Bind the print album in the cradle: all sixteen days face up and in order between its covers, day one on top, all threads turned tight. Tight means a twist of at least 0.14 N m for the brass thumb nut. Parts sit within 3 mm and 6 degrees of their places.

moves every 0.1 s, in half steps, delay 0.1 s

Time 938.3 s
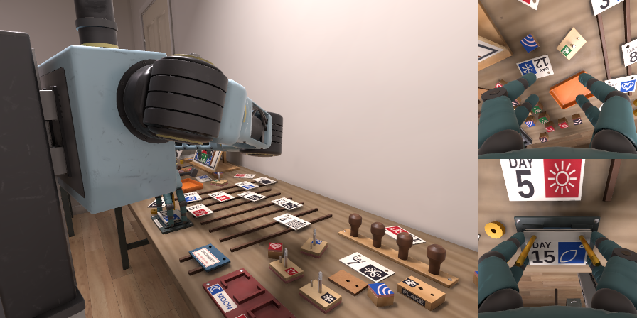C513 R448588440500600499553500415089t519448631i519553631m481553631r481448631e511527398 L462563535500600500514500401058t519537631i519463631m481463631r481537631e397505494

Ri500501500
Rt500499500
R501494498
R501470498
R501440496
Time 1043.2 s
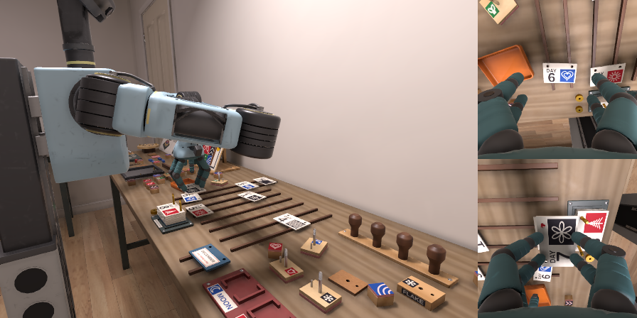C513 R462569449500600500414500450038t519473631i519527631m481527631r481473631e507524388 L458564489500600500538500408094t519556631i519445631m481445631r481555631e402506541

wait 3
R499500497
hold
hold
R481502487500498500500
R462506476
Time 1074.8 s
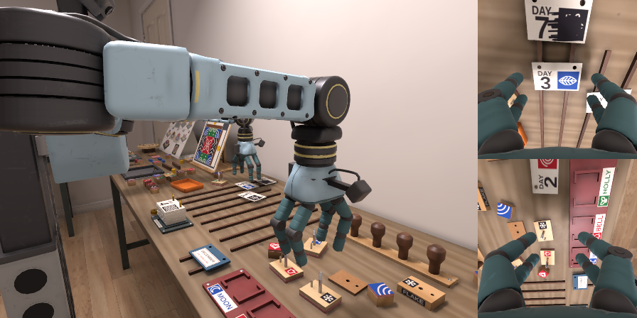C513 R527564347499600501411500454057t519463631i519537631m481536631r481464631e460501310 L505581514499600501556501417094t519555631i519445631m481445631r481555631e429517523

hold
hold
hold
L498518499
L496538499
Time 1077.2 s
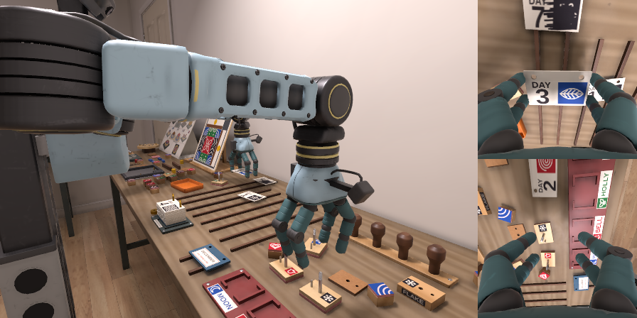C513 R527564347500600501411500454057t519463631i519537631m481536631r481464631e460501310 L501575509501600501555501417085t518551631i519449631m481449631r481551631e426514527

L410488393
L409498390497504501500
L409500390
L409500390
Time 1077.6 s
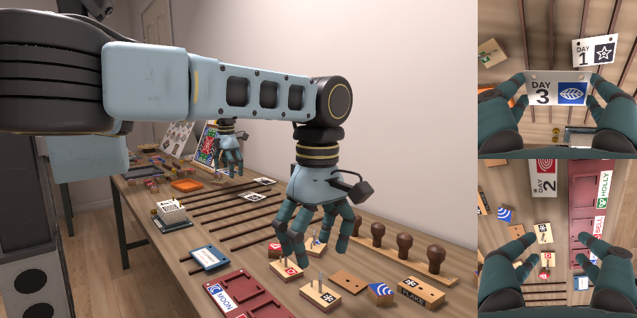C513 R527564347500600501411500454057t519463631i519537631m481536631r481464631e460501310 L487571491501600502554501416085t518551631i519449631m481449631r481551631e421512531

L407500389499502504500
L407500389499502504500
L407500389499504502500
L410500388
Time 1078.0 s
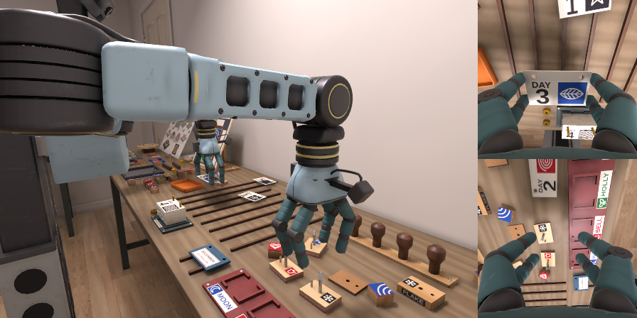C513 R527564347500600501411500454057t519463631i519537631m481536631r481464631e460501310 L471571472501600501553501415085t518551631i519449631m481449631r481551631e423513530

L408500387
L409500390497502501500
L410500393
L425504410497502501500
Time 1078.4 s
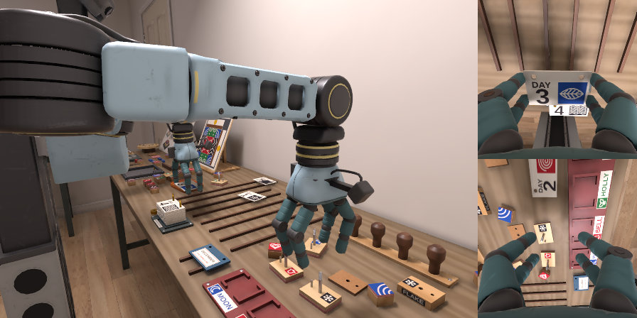C513 R527564347500600501411500454057t519463631i519537631m481536631r481464631e460501310 L457571452501600502552501414085t518551631i519449631m481449631r481551631e430514523

L443506433
L466506463497502501500
L483504483
hold
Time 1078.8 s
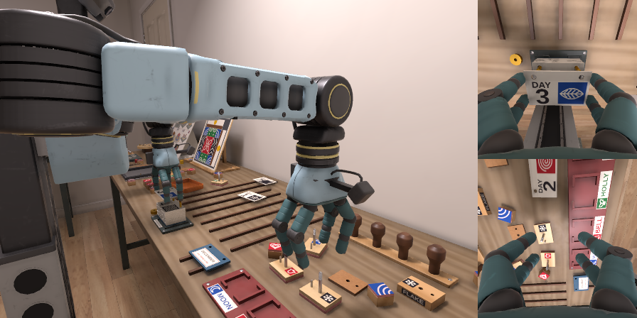C513 R527564346500600501411500454057t519463631i519537631m481536631r481464631e460501310 L446572439501600501551501414085t518551631i519449631m481449631r481551631e436516515

hold
hold
hold
L499502502
L503506503
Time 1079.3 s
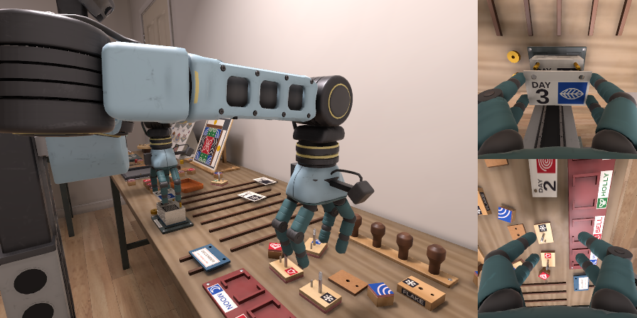C513 R527564347500600501411500454057t519463631i519537631m481536631r481464631e460501310 L446572439500600500551500414085t518551631i519449631m481449631r481551631e437516514

L504510506
L504510506
L502512505
L501512503
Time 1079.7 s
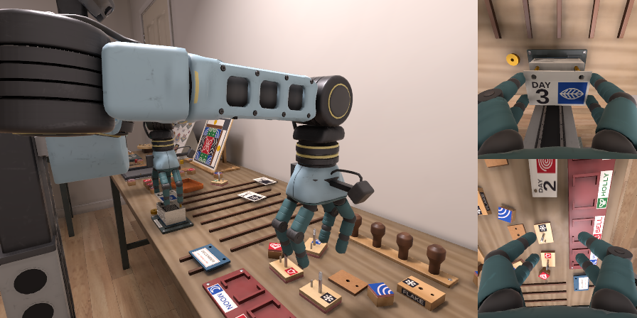C513 R527564347500600501411500454057t519463631i519537631m481536631r481464631e460501310 L447574439500600500551500414085t518551631i519449631m481449631r481551631e436517515

L499512502
L497512501
L497514501
L497514501
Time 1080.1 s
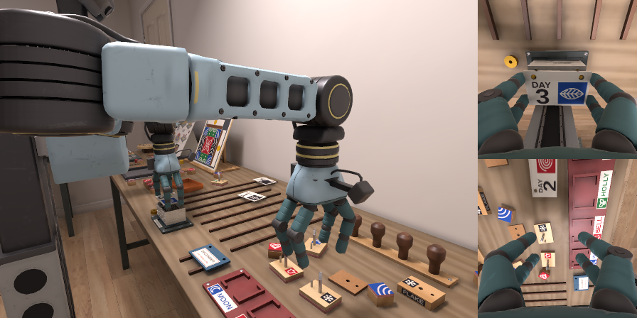C513 R527564347500600501411500454057t519463631i519537631m481536631r481464631e460501310 L447576440500600500551500414085t518551631i519449631m481449631r481551631e436518515

hold
hold
hold
hold
L497506501
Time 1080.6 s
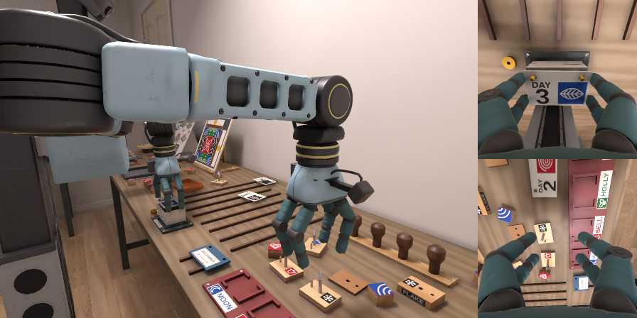C513 R527564347500600501411500454057t519463631i519537631m481536631r481464631e460501310 L447578440500600500551500414085t518551631i519449631m481449631r481551631e436518515

L497514501t500495500i500508501m500508501r500491501
L497514501t500498500i500503500m500503500r500497500
L498510499t500501500i500499500m500499500r500501500
Lt500503500i500497500m500497500r500503500
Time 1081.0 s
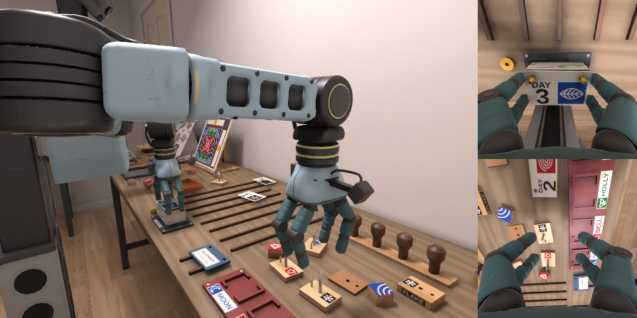C513 R527564347500600501411500454057t519463631i519537631m481536631r481464631e460501310 L447579440500600500551500414086t518551631i519449631m481449631r481551631e436519515

Lt500504500i500496500m500496500r500504500
hold
L496500501
hold
R499498497 L497496501
R512502485 L497476501
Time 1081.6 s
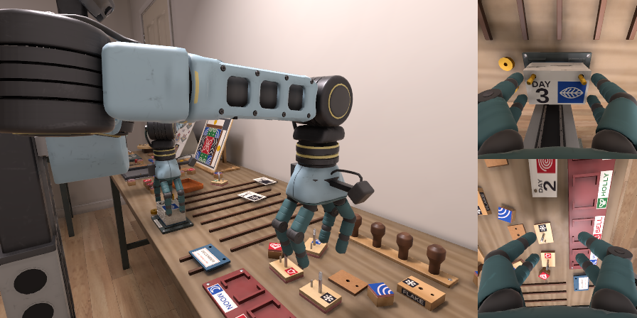C513 R527564347500600501411500454057t519463631i519537631m481536631r481464631e460501310 L447580440500600500551500414094t518555631i519445631m481445631r481555631e436520515

R526508467 L501450504
R546514446 L512432521500496500500
R560518432 L528428541502494501500
R567522422 L547446567502492501500
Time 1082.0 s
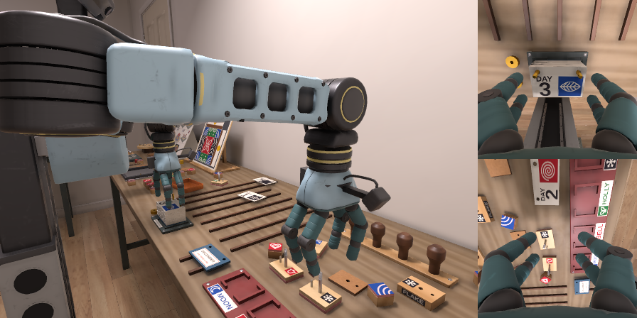C513 R531565342499600501411500454057t519463631i519537631m481536631r481464631e462501310 L448573441500600500551500414094t518555631i519445631m481445631r481555631e435516516

R567530422 L561466587500490500500
R557550433 L567484600500488500500
R543568449497502497500 L570490603500486500500
R523570470 L570492603500486500500
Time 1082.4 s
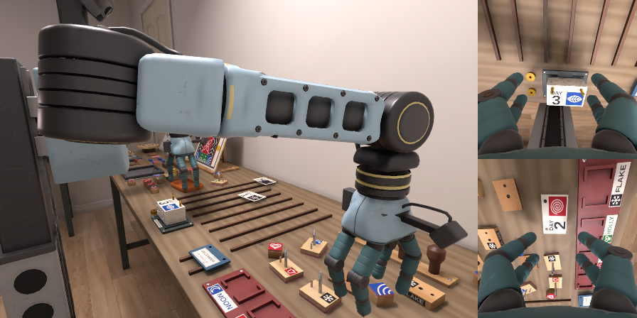C513 R543571329499600501411500454057t519463631i519537631m481537631r481463631e470504313 L458566454500600500556500417094t518555631i519444631m481445631r481555631e428512525

R510556484 L571492601503486499500
R501534496 L569492600503488499500
L566492597503488499500
L555494580501490498500
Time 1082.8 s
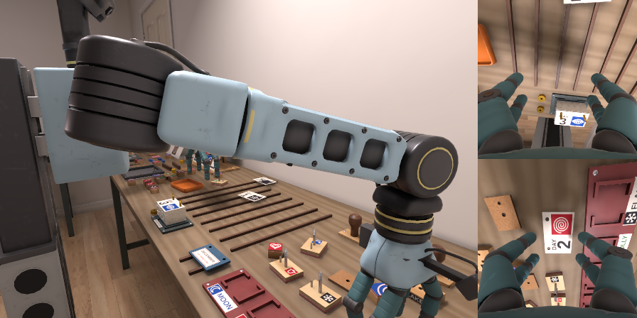C513 R547581325500600500411500455057t519463631i519537631m481537631r481463631e474505315 L470565472499600500562501422094t518555631i519444631m481445631r481555631e422511531

L540496561501492498500
L524498536
R496498499 L509498516
hold
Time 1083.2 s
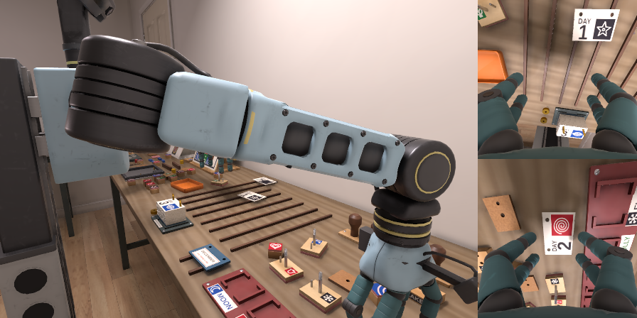C513 R547582325500600500411500455057t519463631i519537631m481537631r481463631e474505315 L478564483499600500566500425094t518555631i519444631m481445631r481555631e420511532

hold
R497498501
R497500501
R497514501
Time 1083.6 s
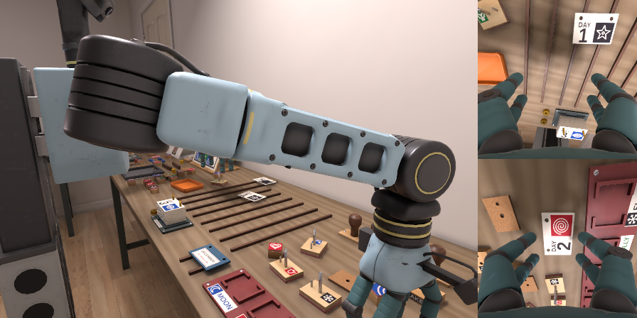C513 R547582325500600500411500455057t519463631i519537631m481537631r481463631e473505315 L479564484500600500566500425094t518555631i519444631m481445631r481555631e420511532

R497530501500502500500
R497544503
R497546503
R495534502
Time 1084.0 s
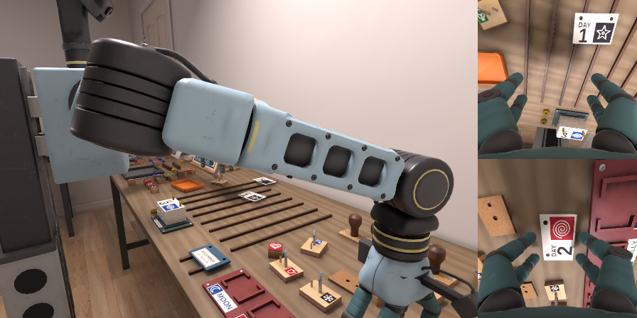C513 R547588325500600500410500456057t519463631i519537631m481537631r481463631e475506315 L479564484500600501566500425094t518555631i519444631m481445631r481555631e420511532

R497518501t500506500i500494500m500494500r500506500
Rt500512500i500488500m500488500r500512500
R498500499t500512500i500488500m500488500r500512500
Rt500511500i500488500m500488500r500512500
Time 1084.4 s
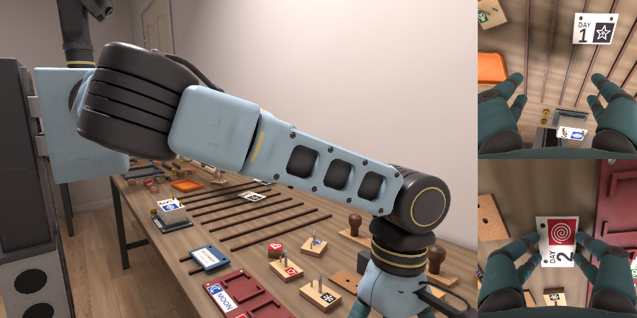C513 R547591325500600500410500456044t519470631i519531631m481531631r481469631e476507316 L479564484500600501566500425094t518555631i519444631m481445631r481555631e420511532

Rt500503499i500495499m500494499r500506499
Rt500506498i500490497m500490497r500509497
Rt500507498i500489497m500489497r500510497
hold
R498496499
R498472499
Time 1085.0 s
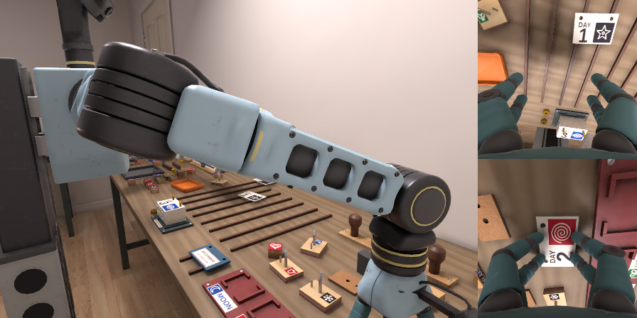C513 R547591325500600500410500456038t519474631i519527631m481527631r481473631e476507316 L479564484500600501566500425094t518555631i519444631m481445631r481555631e420511532

R498440499
R494402504
R489382513e474490484
R473396541
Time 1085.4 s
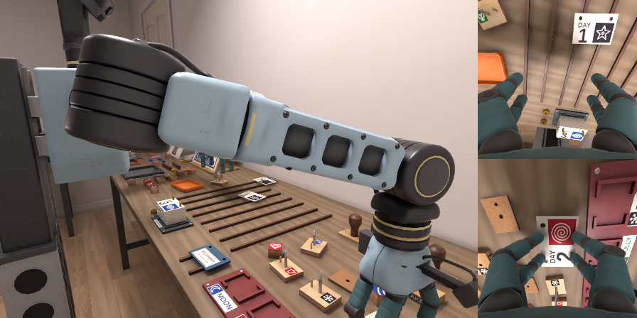C513 R547580325500600500410500456038t519474631i519527631m481527631r481473631e474505315 L479564484500600501566501425094t518555631i519444631m481445631r481555631e420511532

R453424573
R438458599
R429480613501498503500
R424494620
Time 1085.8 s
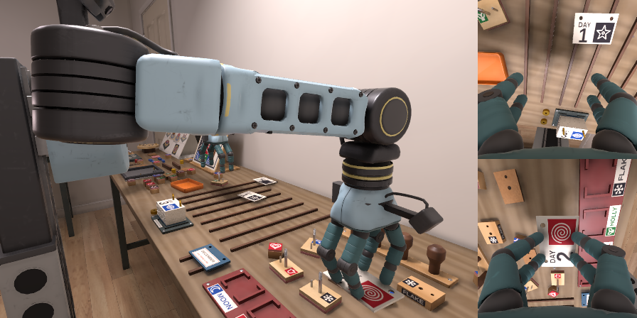C513 R539568337501600500410501456038t519474631i519527631m481527631r481473631e468503312 L479564484500600501566501425094t518555631i519444631m481445631r481555631e420511532

R424498622502496501500
R424500622
R422500621
R422500621501498503500
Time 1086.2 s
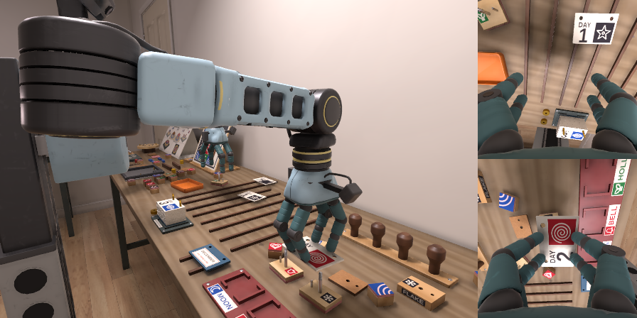C513 R527568358501600499411501454038t519474631i519527631m481527631r481473631e466502311 L479564484500600501566501425094t518555631i519444631m481445631r481555631e420511532

R422500621
R421498618501498503500
R419498618502498501500
R419498618
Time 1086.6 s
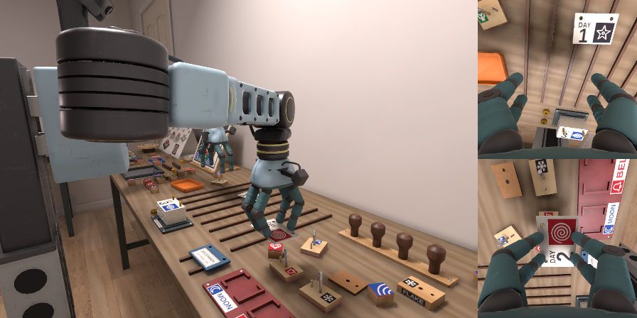C513 R513568378500600499411500454038t519474631i519527631m481527631r481473631e472503314 L479564484500600501566501425094t518555631i519444631m481445631r481555631e420511532

R417500617502496501500
R417500617
R417500617e594538582
R415500617501498503500
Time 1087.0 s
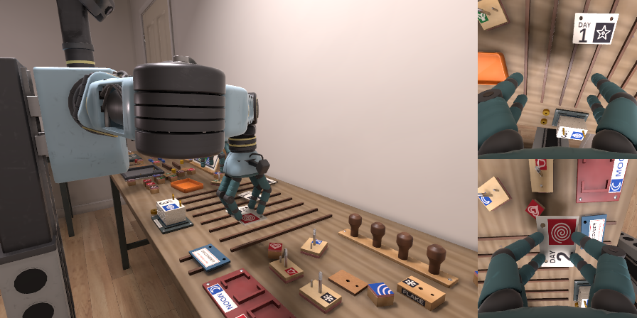C513 R500568398501600499412500452038t519474631i519527631m481527631r481473631e484509322 L479564484500600501566501425094t518555631i519444631m481445631r481555631e420511532

R414498614
R412498613502498501500
R412498613502498501500
R412498613502496501500
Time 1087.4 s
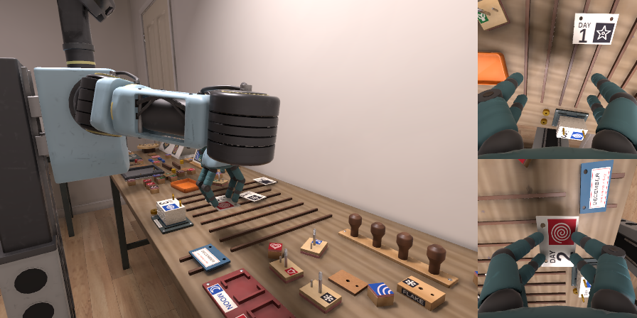C513 R485568418501600499413500451038t519474631i519527631m481527631r481473631e500516341 L479564484500600501566501425094t518555631i519444631m481445631r481555631e420511532

R412500613
R413500611
R416500608502498501500
R429502590
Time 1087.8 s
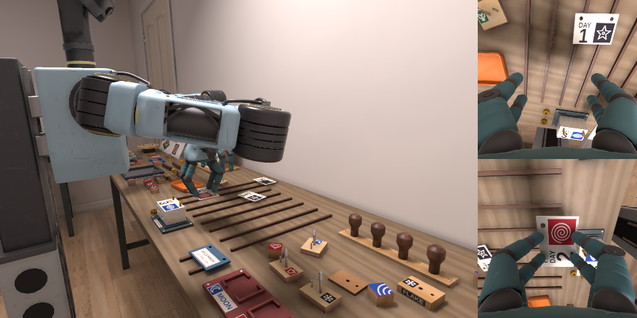C513 R471568437500600499413500450038t519474631i519527631m481527631r481473631e508521369 L479564484500600501566501425094t518555631i519444631m481445631r481555631e420511532

R445506566
R468506538
hold
hold
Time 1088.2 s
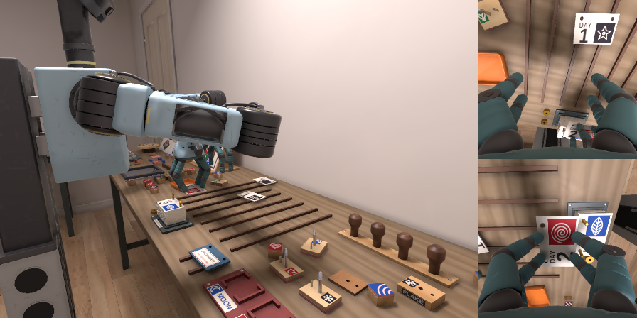C513 R462569448500600500414500449038t519474631i519527631m481527631r481473631e507523387 L479564484500600500566500425094t518555631i519444631m481445631r481555631e420511532

hold
hold
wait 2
R481502489
R461506478500498500500e497500508
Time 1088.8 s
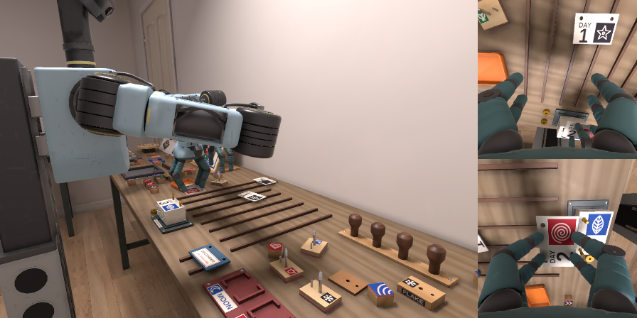C513 R462569449500600500414500449038t519474631i519527631m481527631r481473631e507524388 L479564484500600500566500425094t518555631i519444631m481445631r481555631e420511532

R442508467
R433510462
R436508465
R449508471
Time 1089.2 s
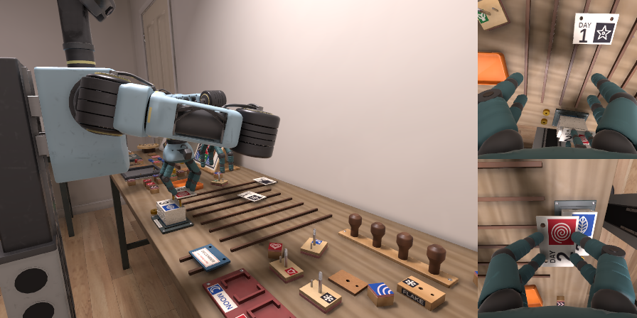C513 R454570444500600500414500449038t519474631i519527631m481527631r481473631e506524390 L479564484500600500566500425094t518555631i519444631m481445631r481555631e420510532

R468504482
R484502490
hold
R497500497500498500500
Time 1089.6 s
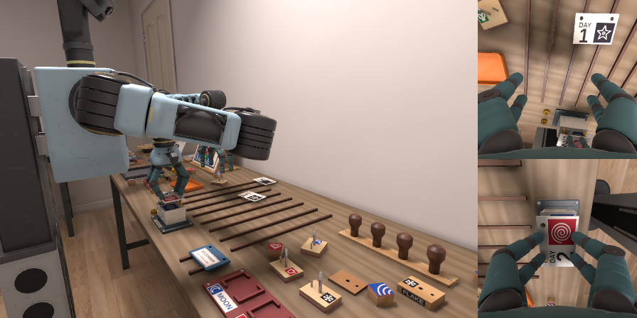C513 R447571440500600500414500449038t519474631i519527631m481527631r481473631e505526392 L479564484500600500566500425094t518555631i519444631m481445631r481555631e420511532

hold
R498500499
R498504499
R500508500
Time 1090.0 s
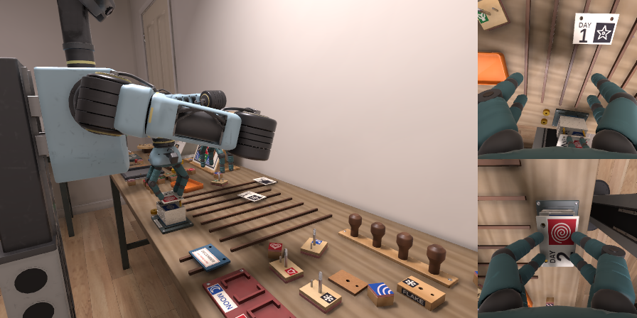C513 R447571440500600500415500448038t519474631i519527631m481527631r481473631e505526392 L479564484500600500566500425094t518555631i519444631m481445631r481555631e420511532

R498512499
R499512497
R499514497
R499512497
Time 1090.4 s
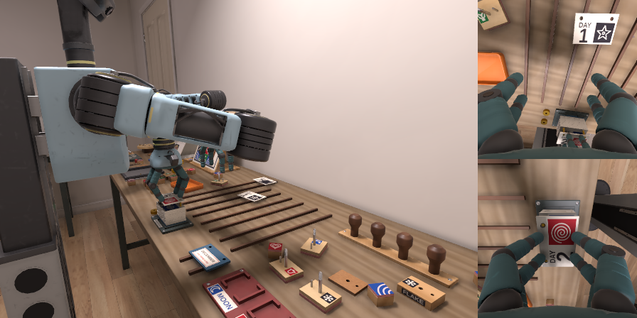C513 R447573440500600500415500448038t519474631i519527631m481527631r481473631e505527392 L479564484500600500566500425094t518555631i519444631m481445631r481555631e420511532

R498508499
hold
hold
hold
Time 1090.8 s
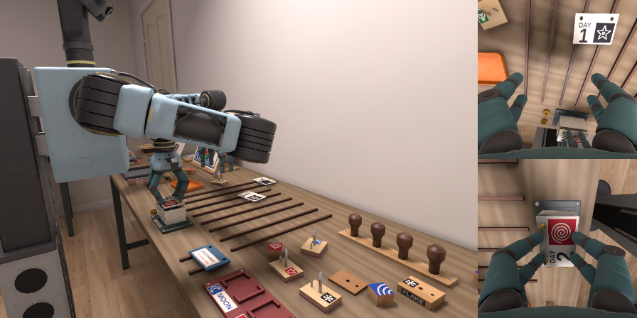C513 R447575440500600500415500448038t519474631i519527631m481527631r481473631e505528391 L479564484500600500566500425094t518555631i519444631m481445631r481555631e420511532

R498504499
R499508497
R499510497t500503499i500494498m500494498r500506498
R499508497t500496500i500502500m500502500r500497500
Rt500491500i500508500m500508500r500491500
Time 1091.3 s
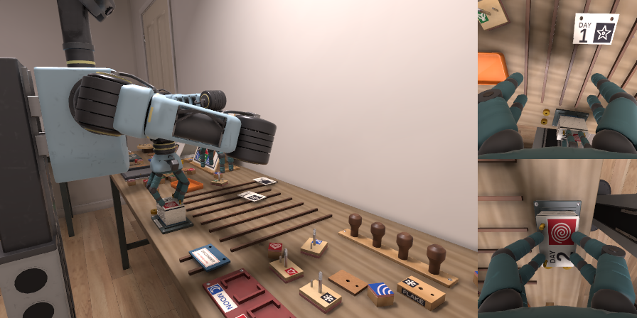C513 R447576440500600500415500448038t519473631i519527631m481527631r481473631e505528391 L479564484500600500566500425094t518555631i519444631m481445631r481555631e420511532

Rt500490500i500510500m500510500r500490500
Rt500493500i500508500m500508500r500492500
Ri500504500r500496500
hold
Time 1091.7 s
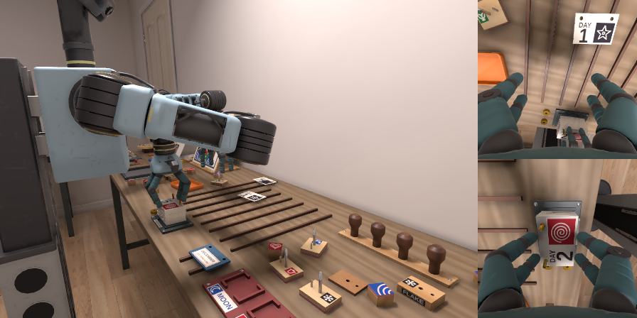C513 R447576440500600500415500448056t519464631i519536631m481536631r481464631e505528391 L479564484500600500566500425094t518555631i519444631m481445631r481555631e420511532

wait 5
R501476498 L520502498
R506452496500496500500 L541508497
R532440486500476500500 L572512495
R563446471500454500500 L591518496
